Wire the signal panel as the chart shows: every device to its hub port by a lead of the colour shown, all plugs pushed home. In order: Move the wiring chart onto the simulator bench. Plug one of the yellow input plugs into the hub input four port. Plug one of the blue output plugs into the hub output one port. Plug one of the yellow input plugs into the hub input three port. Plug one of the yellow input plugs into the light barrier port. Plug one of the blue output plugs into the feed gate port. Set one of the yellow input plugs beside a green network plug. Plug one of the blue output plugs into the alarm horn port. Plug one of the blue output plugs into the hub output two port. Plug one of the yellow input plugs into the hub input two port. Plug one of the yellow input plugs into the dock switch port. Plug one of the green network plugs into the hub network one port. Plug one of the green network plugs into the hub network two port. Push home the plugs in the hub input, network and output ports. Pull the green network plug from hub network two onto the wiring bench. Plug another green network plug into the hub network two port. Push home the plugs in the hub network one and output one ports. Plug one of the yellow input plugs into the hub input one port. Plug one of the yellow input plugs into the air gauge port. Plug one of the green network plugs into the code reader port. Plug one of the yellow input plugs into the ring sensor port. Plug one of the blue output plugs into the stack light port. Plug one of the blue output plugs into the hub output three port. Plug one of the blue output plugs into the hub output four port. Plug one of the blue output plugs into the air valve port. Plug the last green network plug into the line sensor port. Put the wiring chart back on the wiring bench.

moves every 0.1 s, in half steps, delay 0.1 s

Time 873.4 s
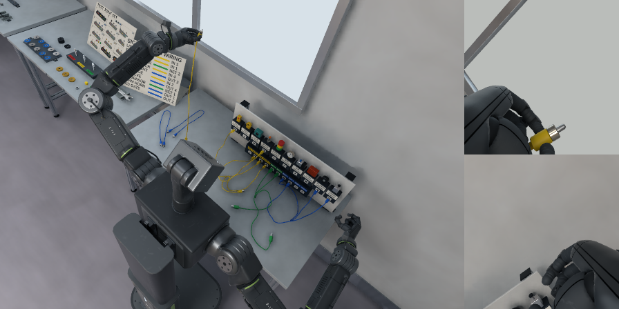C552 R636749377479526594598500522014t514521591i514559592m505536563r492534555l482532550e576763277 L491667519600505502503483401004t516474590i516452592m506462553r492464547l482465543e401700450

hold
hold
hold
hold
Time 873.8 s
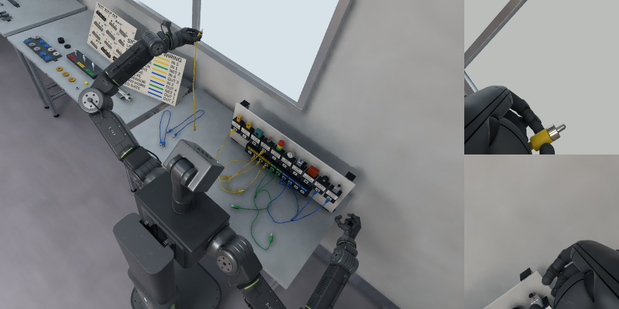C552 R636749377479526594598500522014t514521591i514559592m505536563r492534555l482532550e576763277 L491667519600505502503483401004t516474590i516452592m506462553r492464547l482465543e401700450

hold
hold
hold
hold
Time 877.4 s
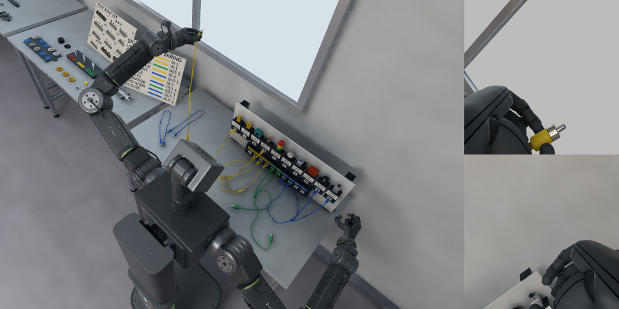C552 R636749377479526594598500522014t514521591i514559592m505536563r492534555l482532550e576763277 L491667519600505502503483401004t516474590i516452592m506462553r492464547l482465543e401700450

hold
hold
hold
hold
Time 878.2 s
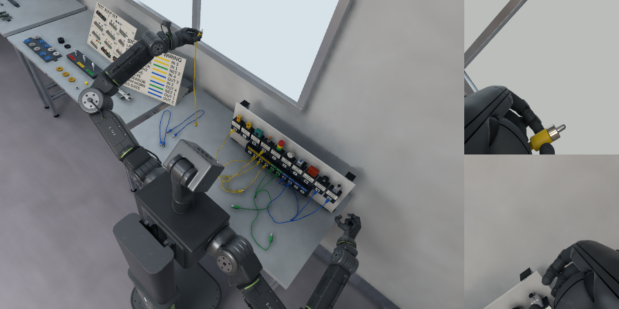C552 R636749377479526594598500522014t514521591i514559592m505536563r492534555l482532550e576763277 L491667519600505502503483401004t516474590i516452592m506462553r492464547l482465543e401700450

hold
hold
hold
hold
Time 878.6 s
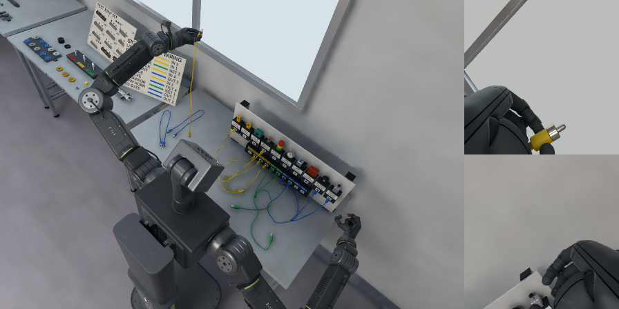C552 R636749377479526594598500522014t514521591i514559592m505536563r492534555l482532550e576763277 L491667519600505502503483401004t516474590i516452592m506462553r492464547l482465543e401700450

hold
hold
hold
hold
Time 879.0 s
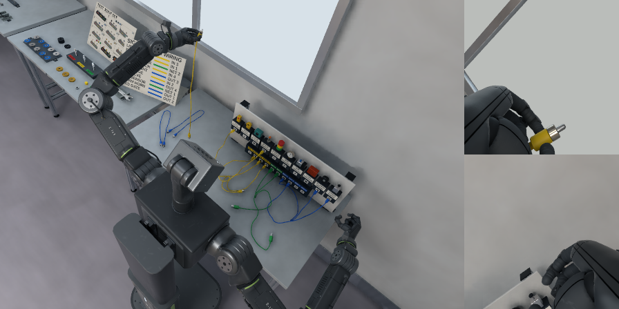C552 R636749377479526594598500522014t514521591i514559592m505536563r492534555l482532550e576763277 L491667519600505502503483401004t516474590i516452592m506462553r492464547l482465543e401700450

hold
hold
hold
L489518497
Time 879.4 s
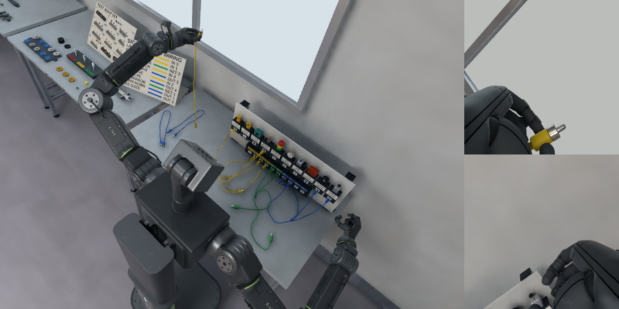C552 R636749377479526594598500522014t514521591i514559592m505536563r492534555l482532550e576763277 L491667519600505502503483401004t516474590i516452592m506462553r492464547l482465543e401700450

L480538496
L473556494
L471562494
L469564493i501506496
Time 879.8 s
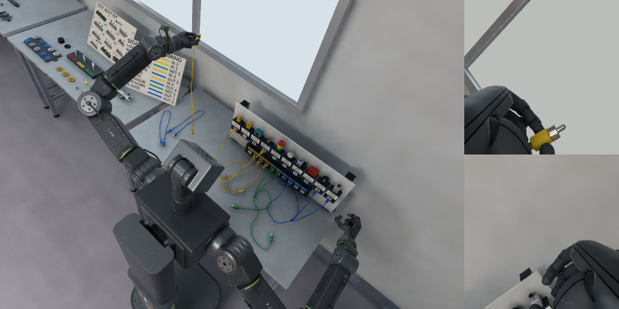C552 R636749377479526594598500522014t514521591i514559592m505536563r492534555l482532550e576763277 L488672519600505502503483401004t516474590i516452592m506462553r492464547l482465543e399705451

L471564494t500493498i501507496
L472564493t500492497i501508495
L475564493t501490496i502509495
L476566492t501489495i502510494
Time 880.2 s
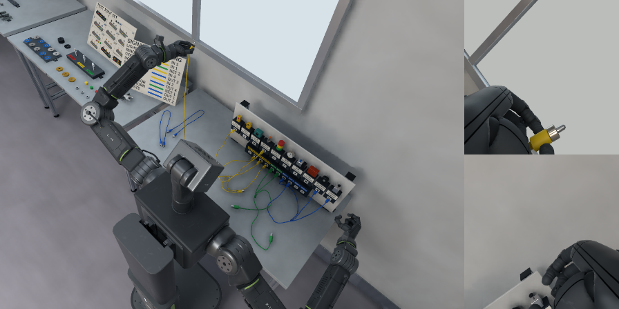C552 R636749377479526594598500522014t514521591i514559592m505536563r492534555l482532550e576763277 L484682518600505502503483401003t515473590i515453591m506462553r492464547l482465543e396722454

L475566493i502511494
L473566494t502489495i501511493
L473564494
L479554495
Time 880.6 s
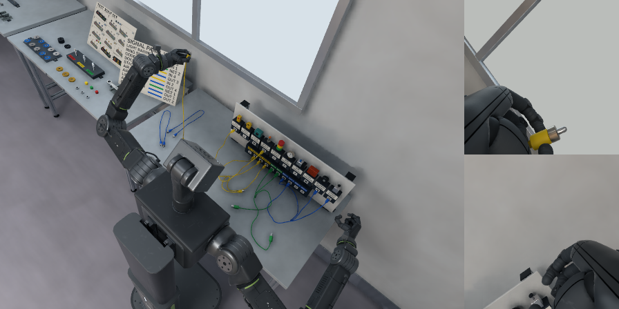C552 R637749378479526594598500522014t514521591i514559592m505536563r492534555l482532550e576763277 L480692517600505502503483401003t515473590i516453591m506462553r492464547l482465543e404744460

L485540495
L492530497
L494526497t502490496i502509496
L497522497t501494498i501505498
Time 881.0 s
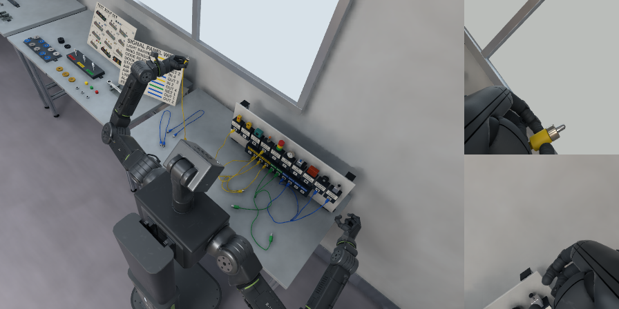C552 R636749377479526594598500522014t514521591i514559592m505536563r492534555l482532550e576763277 L478699517600505502503483401003t516473590i516453591m506462553r492464547l482465543e407754459

L497522497t501495498
L497522497
L497522497
L499522496
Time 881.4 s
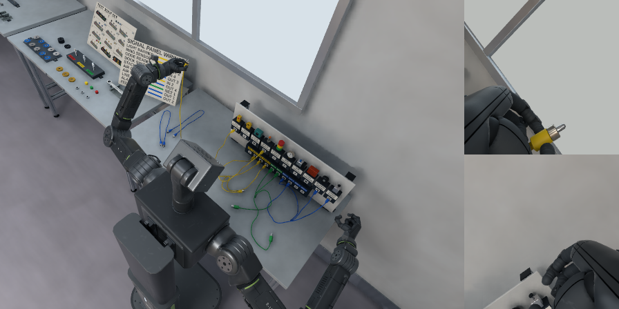C552 R636749377479526594598500522014t514521591i514559592m505536563r492534555l482532550e576763277 L478702517600505502503483401004t516473590i516453592m506462553r492464547l482465543e408758458

L499522496
L500520494
L502520493
L503524492
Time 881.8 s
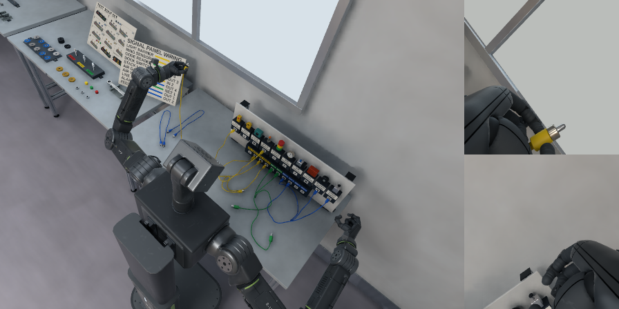C552 R636749377479526594598500522014t514521591i514559592m505536563r492534555l482532550e576763277 L478706517600505502503483401004t516473590i516453592m506462553r492464547l482465543e408761457

L506530486497502503500
L514546468494504508500
L525566450491506517500
L533580432488508519500e475522466
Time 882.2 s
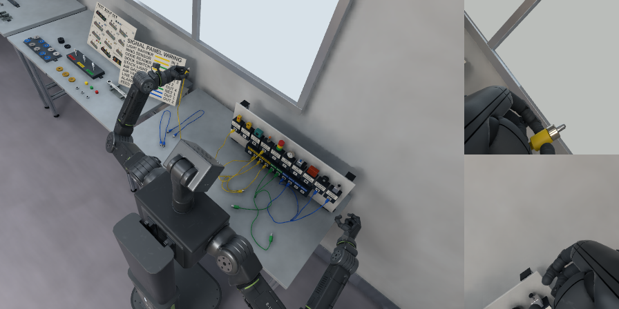C552 R636749377479526594598500522014t514521591i514559592m505536563r492534555l482532550e576763277 L480711514600507501503482402004t516473590i516453592m506462553r492464547l482465543e409765456

L539584424486508523500t500493498i501506497e462514461
L542586419486510523500t500492497i501507496e452498459
L541582420486510523500t501491496i502508495e461496465
L531562439488508516500t501490495i502509494
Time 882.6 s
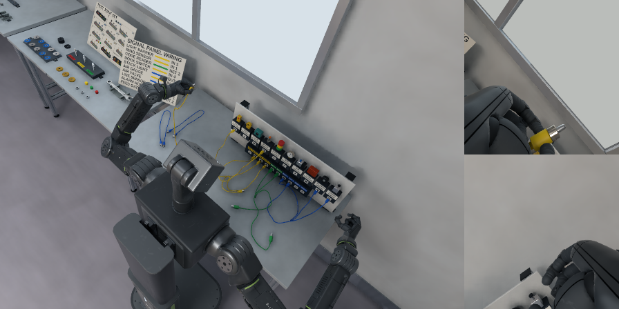C552 R636749377479526594598500522014t514521591i514559592m505536563r492534555l482532550e576763277 L486724503598518497501476403003t516473590i515453592m506462553r492464547l482465543e405768451

Lt502489495i502510494
Lt502488495i501511494
Lt501492497i501507497
Lt501495498i501504498
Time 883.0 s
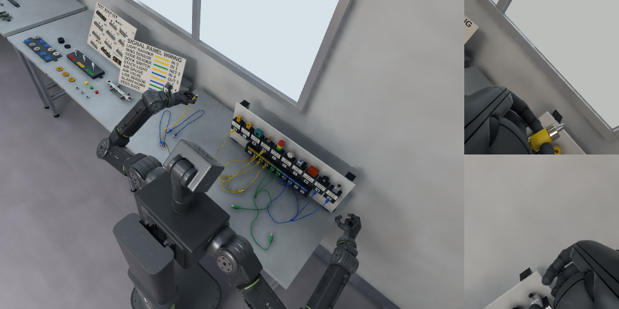C552 R637749377479526594598500522014t514521591i514559592m505536563r492534555l482532550e576763277 L489730497597523493500471404003t516473590i515453591m506462553r492464547l482465543e402768448

L497500497i501505498
hold
Lt500495498
hold
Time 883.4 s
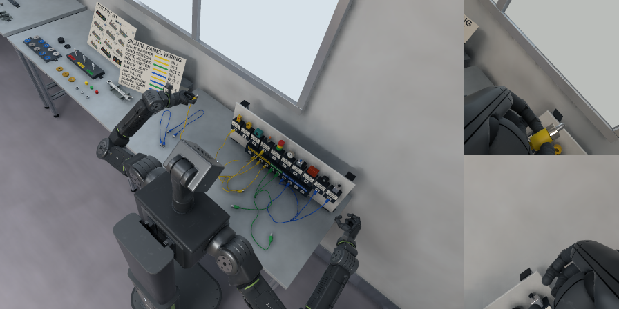C552 R636749377479526594598500522014t514521591i514559592m505536563r492534555l482532550e576763277 L489731497597524493500471404003t516473590i516452592m506462553r492464547l482465543e402768448

L506514483497502506500
L519540461494504511500e482492489
L534564439489506518500e474482486
L547580430486506521500e475476490
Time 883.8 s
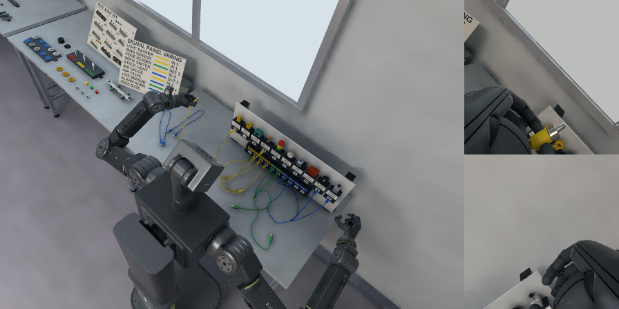C552 R636749377479526594598500522014t514521591i514559592m505536563r492534555l482532550e576763277 L490734494596526492500470405003t516473590i515452592m506462553r492464547l482465543e401768447

L556586431482502522500i501506497
L565590438479498522500t500493497i501507496
L572588446475494520500t501492496i502508495
L579588453474492519500t501491496i502509495
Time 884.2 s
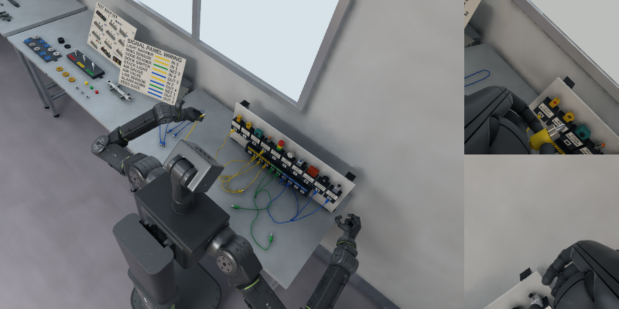C552 R636749377479526594598500522014t514521591i514559592m505536563r492534555l482532550e576763277 L499747484593536488503461408003t516473590i515452592m506462553r492464547l482465543e398764447

L580588457474488519500t501490495i502510494e532420571
L577592463471486518500t501489495i501511493e565474568
L575590464472484517500e591528558
L578590464471484516500t502489495i501512493e605554551
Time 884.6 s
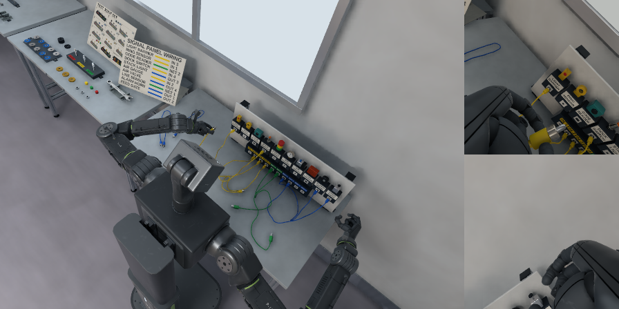C552 R637749377479526594598500522014t514521591i514559592m505536563r492534555l482532550e576763277 L512761478590543488513449415002t515472589i517453591m506462553r492464547l482465543e403754456

L588586466474486516500i501511494e617554548
L599582472475486514500t500492497i501507497e627546545
L610574487480486513500e635534542
L623568502482486513500e644520540
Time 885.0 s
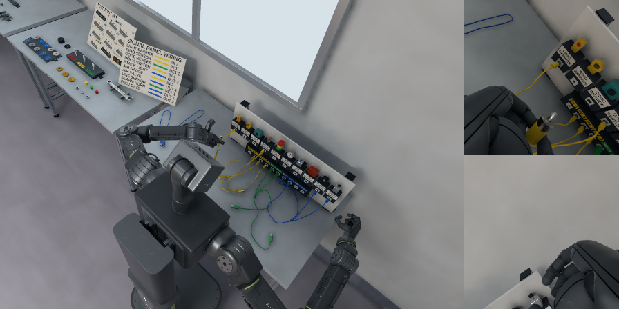C552 R636749377479526594598500522014t514521591i514559592m505536563r492534555l482532550e576763277 L525775473587548489524438425000t516467588i517459589m506462553r492464547l482465543e419762463

L632562515485484511500t500490496i502509496e648510533
L636560522488484511500t500490495i502509495e652508522
L633566525488484511500e647514507
L626576523487482509500t501489494i502510494e641522491
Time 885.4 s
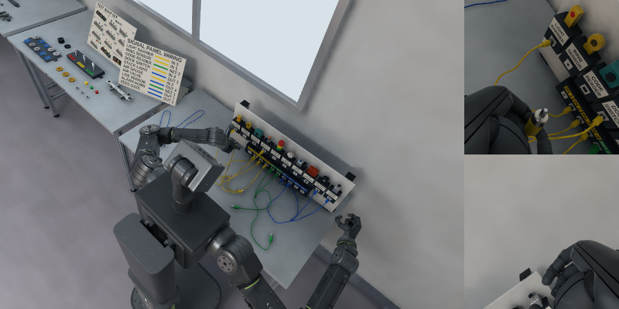C552 R637749377479526594598500522014t514521591i514559592m505536563r492534555l482532550e576763277 L545785476585552491533434432000t516467590i516459590m506462553r492464547l482465543e441765469

L597572518490486507500
L559550511493490504500
L525528504t501488493
Lt500491496i501506496m500499498r499499499l500499499
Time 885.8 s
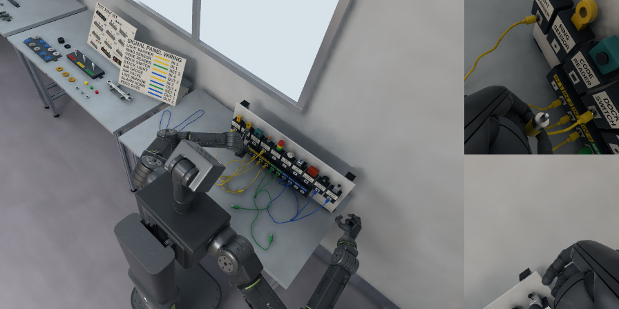C552 R637749377479526594598500522014t514521591i514559592m505536563r492534555l482532550e576763277 L560795478583555494540432438000t516467590i516459591m506462553r492464547l482465543e459768467

Lt499497499i500501499
L497500500t499499499i500500499m500500501r500500501l500500501
Lm500501503r500501502l501501502
Lm500501504r500501503l501502503
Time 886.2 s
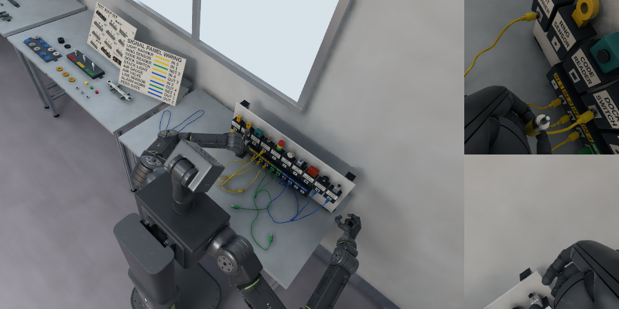C552 R637749377479526594598500522014t514521591i514559592m505536563r492534555l482532550e576763277 L561796478583555494541432439000t515467590i516458591m506462552r492464547l481465543e460769467

Lm500501503r500501503
Li500503499m500501503l500501502
hold
Li501503499r500500501
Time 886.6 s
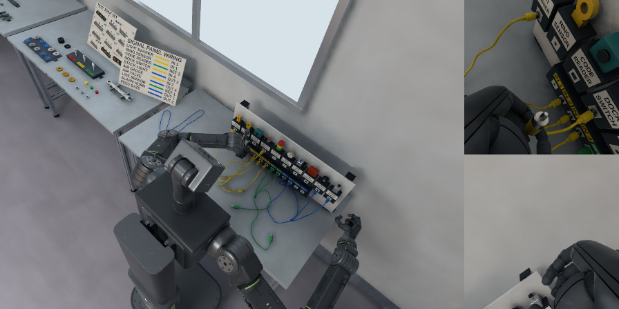C552 R637749377479526594598500522014t514521591i514559592m505536563r492534555l482532550e576763277 L561796478583555494541432439000t515467590i516458591m506463556r492465550l482466545e460769467

hold
hold
Li500501499
hold
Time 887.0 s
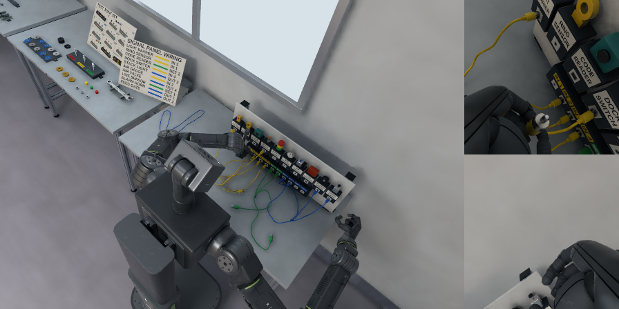C552 R637749377479526594598500522014t514521591i514559592m505536563r492534555l482532550e576763277 L561796478583555494541432439000t515468590i517458591m506463557r492465551l482466546e460769467

hold
hold
hold
Li500503499
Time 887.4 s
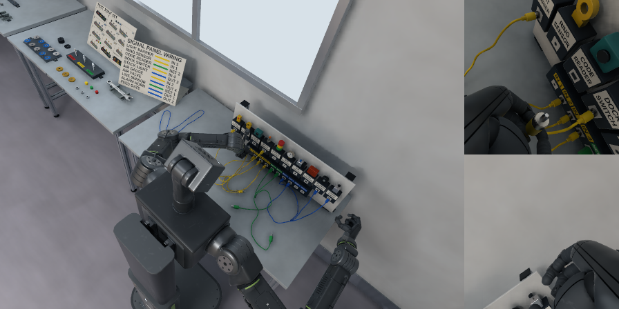C552 R637749377479526594598500522014t514521591i514559592m505536563r492534555l482532550e576763277 L561796478583555494541432439000t515468590i517458591m506463557r492465551l482466546e460769467

Lt500498499
L490494498
L468484494499504501500e469474517
L442474490499508501500e445452528
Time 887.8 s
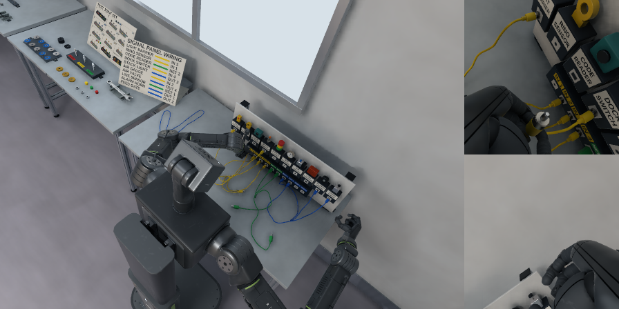C552 R637749377479526594598500522014t514521591i514559592m505536563r492534555l482532550e576763277 L560796478583555494541432439000t514468590i516458591m506464557r492465551l482466546e460769467

L421466488497510503500e425438533
L412462486497512503500e415430531
L409460486497512506500e414434524
L409460486497512506500e414440516
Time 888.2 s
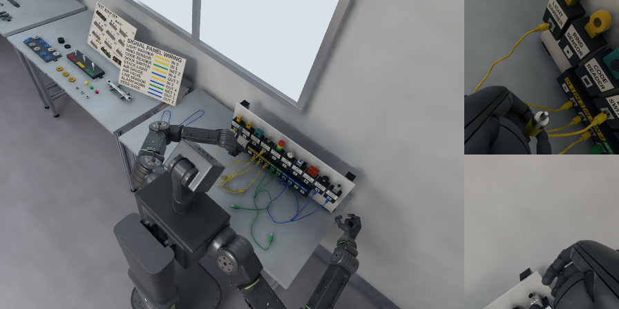C552 R637749377479526594598500522014t514521591i514559592m505536563r492534555l482532550e576763277 L550791476582556490538432438000t514468590i516458591m506464557r492465551l482466546e450761471

L409460486497512506500
L407460484497512506500i500501499
L407460484496512504500
L407460487497512506500
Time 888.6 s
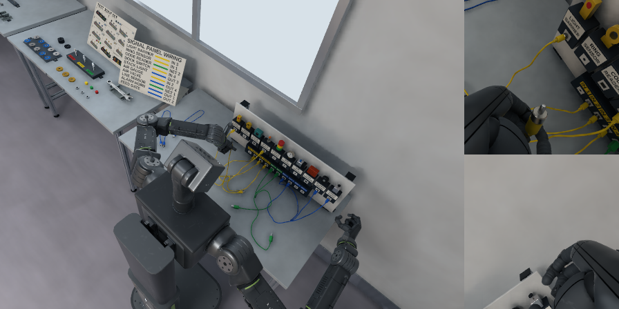C552 R637749377479526594598500522014t514521591i514559592m505536563r492534555l482532550e576763277 L536785474580558485537432436000t514468590i516458591m506463557r492465551l482466546e437753473

L406464491500512506500
L402468497503514506500
L399474505511514509500
L395480512518516511500
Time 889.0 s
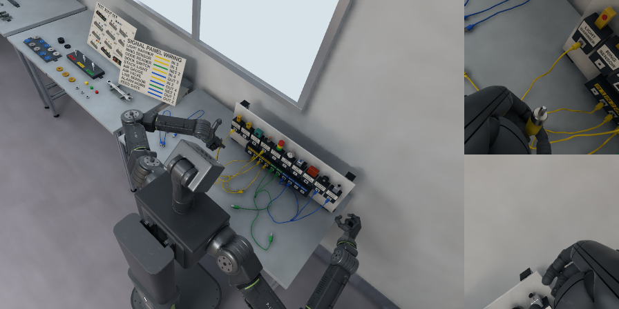C552 R637749377479526594598500522014t514521591i514559592m505536563r492534555l482532550e576763277 L522780473578560480534433434000t514468590i516458591m506463557r492465551l482466546e423747471

L393486519522516512500
L391490523525514513500
L391492526525514513500
L391492526526514511500
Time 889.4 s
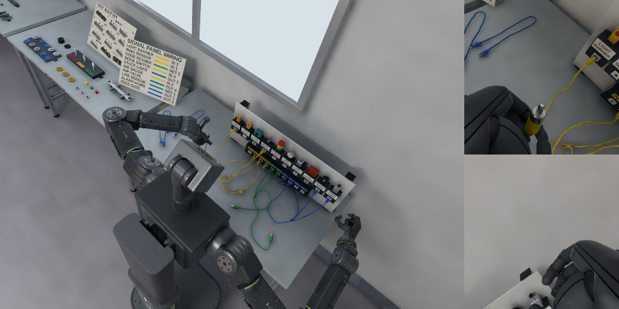C552 R636749377479526594598500522014t514521591i514559592m505536563r492534555l482532550e576763277 L506778476572566481532443424000t514468590i516458591m506463557r492465551l482466546e408739464

L393492524526516511500
L393494524526514511500
L392492527528514510500
L394496523528516510500
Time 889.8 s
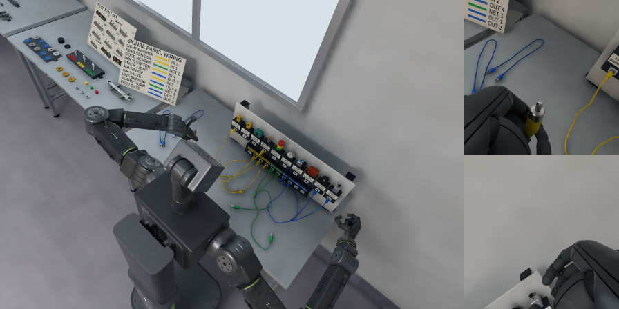C552 R636749377479526594598500522014t514521591i514559592m505536563r492534555l482532550e576763277 L490778480567573486529456415000t514468590i516458591m506463557r492465551l482466546e395729453

L401506516529520509500
L418522504529524509500
L450542486524530505500
L483558469517536504500
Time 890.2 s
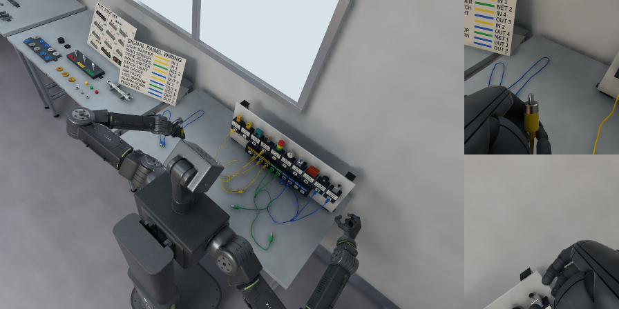C552 R636749377479526594598500522014t514521591i514559592m505536563r492534555l482532550e576763277 L475779483563577491521471407000t514468590i516458591m506463557r492465551l482466546e386718440

L511568458510538502500
L528572453507536502500
L535572452506534500500
L536572451506534500500
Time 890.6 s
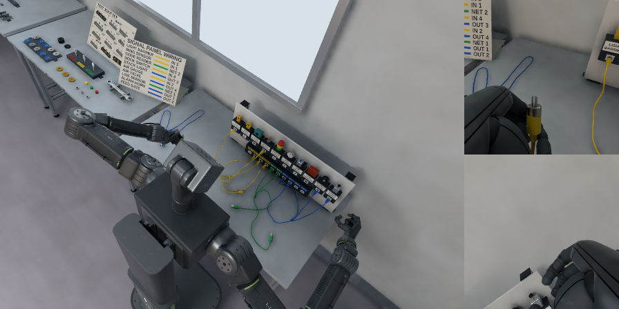C552 R636749377479526594598500522014t514521591i514559592m505536563r492534555l482532550e576763277 L476789477559579484503477403000t514468590i516458591m506463557r492465551l482466546e386718440

L538574450506534500500t500497499i500502499
L538574450506534500500
L539572448504534499500
L541570450504532499500
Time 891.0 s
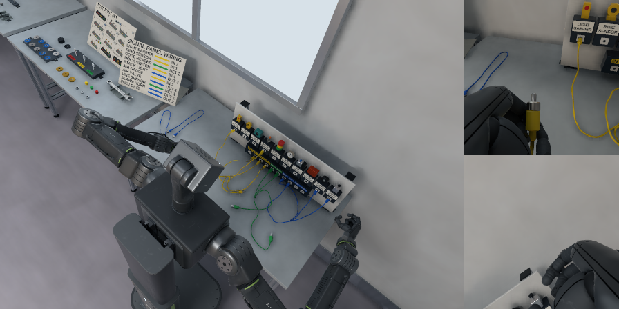C552 R636749377479526594598500522014t514521591i514559592m505536563r492534555l482532550e576763277 L482801470556579476486480403000t514467590i516458591m506463557r492465551l482466546e389725446

L542566451506528497500
L541564452507522499500t501498499
L542562454507516499500
L543560455507514499500
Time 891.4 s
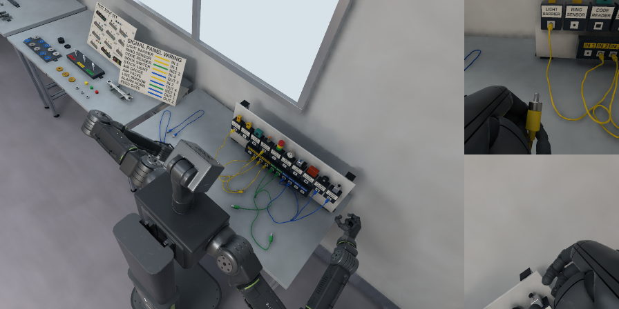C552 R636749377479526594598500522014t514521591i514559592m505536563r492534555l482532550e576763277 L489811462552580470472483406000t514467590i516458591m506463557r492465551l482466546e394733453

L545556457506512497500
L545556457506510497500
L545556457507510496500
L545556457507510496500
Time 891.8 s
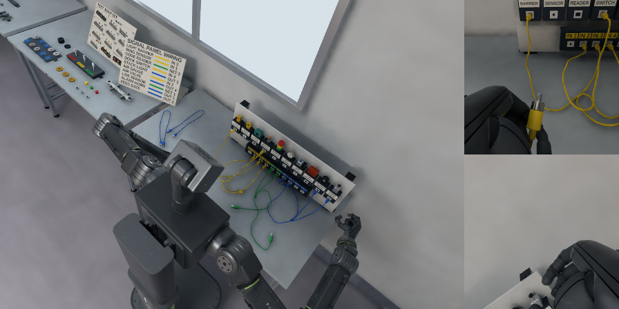C552 R637749377479526594598500522014t514521591i514559592m505536563r492534555l482532550e576763277 L496820456551580469466487407000t515467590i516458591m506463557r492465551l482466546e401742458

L545556457507510496500i501503498
L546556458506510497500t501493496i502507495e556566517
L546556456506510497500t502488493i503512492m500499499r500500499l500499499e557566513
L546556458506510497500m500500498r500500498l500499498e558564510
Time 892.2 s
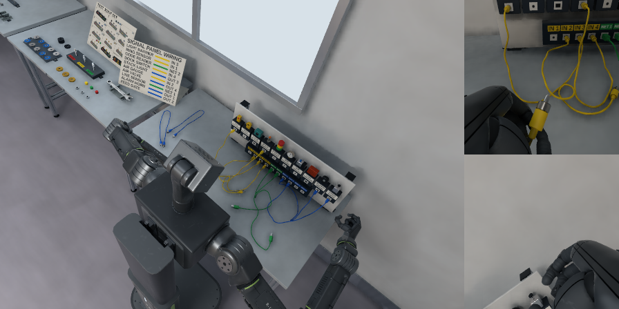C552 R636749377479526594598500522014t514521591i514559592m505536563r492534555l482532550e576763277 L503829450551580469461490409000t515467590i516459591m506463557r492465551l482466546e408752461

L542554460506508497500m500500498
L536552465506508497500m500500498r500499498l500499498
L527548473m500499498r500499498
L518542481
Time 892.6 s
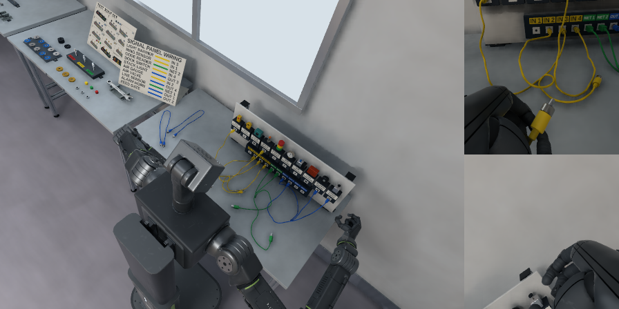C552 R637749377479526594598500522014t514521591i514559592m505536563r492534555l482532550e576763277 L509837444551581469456494410000t515467590i516459591m506463554r492464548l481465544e417762462

L512538486
L509534489
L506530492t501490495i502509494m500500499
L505524493t501494497i501506496
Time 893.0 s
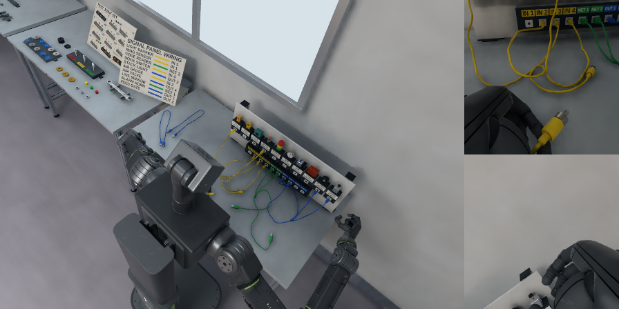C552 R637749377479526594598500522014t514521591i514559592m505536563r492534555l482532550e576763277 L512843442551581470455494411000t515467590i516459591m506462553r492464547l481465543e420768461

Li501505497
Li501504497
Li500505497
hold
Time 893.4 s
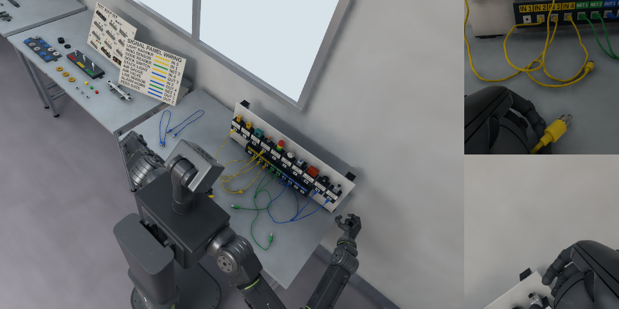C552 R637749377479526594598500522014t514521591i514559592m505536563r492534555l482532550e576763277 L512846441551581470455495411000t515467590i518459591m506462552r492464547l481465543e422770461

hold
hold
hold
L499498501
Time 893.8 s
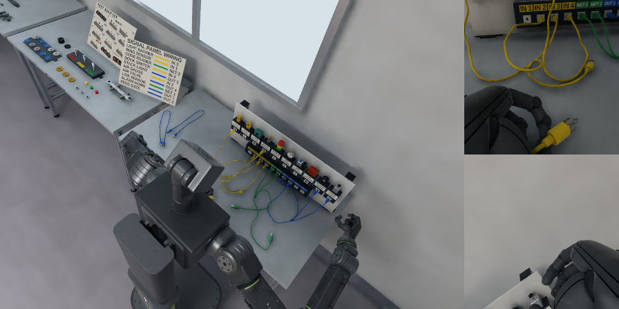C552 R637749377479526594598500522014t514521591i514559592m505536563r492534555l482532550e576763277 L512846441551581470455494411000t515467590i520460590m506462552r492464547l481465543e422770460

hold
hold
L499500501
hold
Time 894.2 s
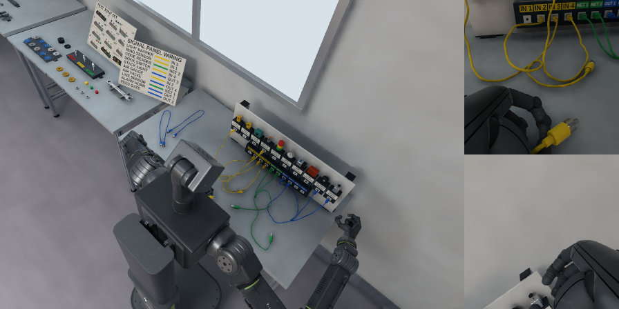C552 R637749377479526594598500522014t514521591i514559592m505536563r492534555l482532550e576763277 L512846441551581470455494411000t514467590i520460590m506462552r492464547l481465543e422770461

hold
hold
hold
hold
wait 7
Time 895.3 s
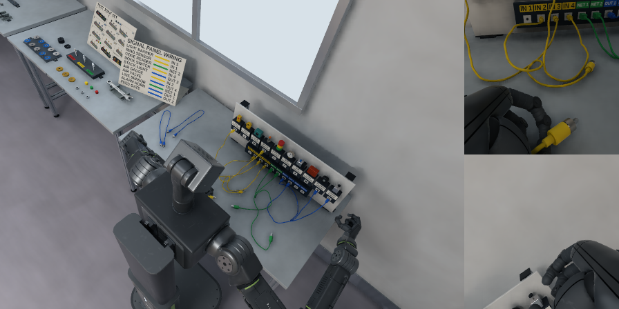C552 R637749377479526594598500522014t514521591i514559592m505536563r492534555l482532550e576763277 L512846442551581470455494411000t514467590i520460590m506462552r492464547l481465543e422770461

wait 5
L508500500501490499500
L520502504504480499500
L528504504506470497500e536536492
L531504504507468496500
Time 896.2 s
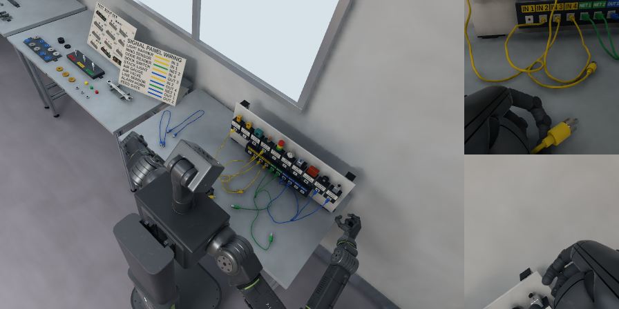C552 R637749377479526594598500522014t514521591i514559592m505536563r492534555l482532550e576763277 L513846442552581472459495409000t514467590i520460590m506462552r492464547l481465543e423771460

L528502504509470498500
L522502504506476497500t501495498i498503498
L515500502504484499500t500499499i497499499m500500502r500500501l500500501
Lt500506501i496490501m500502506r500503503l500501503
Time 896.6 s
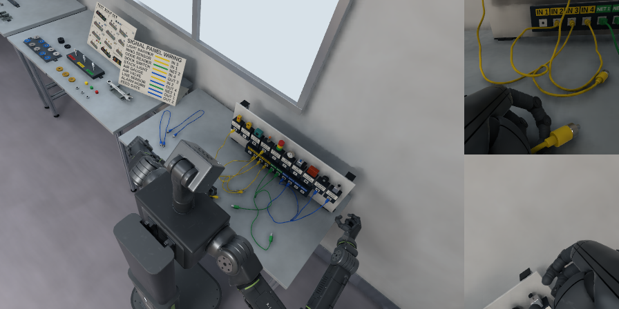C552 R637749377479526594598500522014t514521591i514559592m505536563r492534555l482532550e576763277 L518846443556581483473499404000t514467590i519460591m506462552r492464547l481465543e428777459

Lt500512501i496484501m499501506r500502505l501502504
Lt500512502i498485501m499500505l501502505
Lt500508501i498491500m500500505r500500503
Lt500503499m500500504
